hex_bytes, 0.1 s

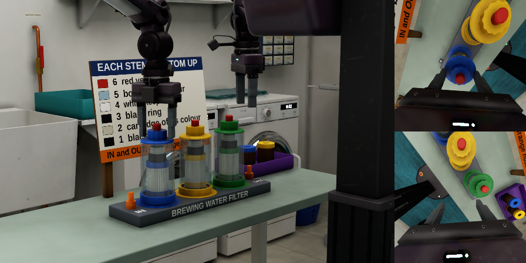R 125 172 1525, 0 100 0, -27 0 96, 76. L -98 235 1419, 0 100 0, 92 0 -39, 66. Base. Camera 1218, 0 16 99, 100 0 0

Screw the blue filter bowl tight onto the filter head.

8008008008008008004FB8037FD80180080080066F800800800
